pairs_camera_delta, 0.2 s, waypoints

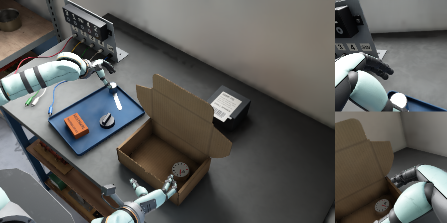R -39 175 859, -9 -36 93, 100 -5 8, 81, tips 13 -10 103, 18 89 104, 3 90 105. L -203 -119 1216, 53 55 65, 1 76 -65, 68, tips 12 1 105, 18 -79 105, 3 -80 105. Base. Camera 928, 1 -65 -76

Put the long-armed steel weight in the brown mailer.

R: position x=+0 y=+0 z=+0 rotation rx=+0.1 ry=+0.1 rz=-0.1 | L: position x=-1 y=+1 z=+3 rotation rx=+0.4 ry=-0.8 rz=-0.1 grip=-1 thumb thumb_x=+0 thumb_y=+0 thumb_z=+0 index index_x=+0 index_y=+0 index_z=+0 middle middle_x=+0 middle_y=+0 middle_z=+0 | base forward=+0 left=+0 turn_left=+0.0
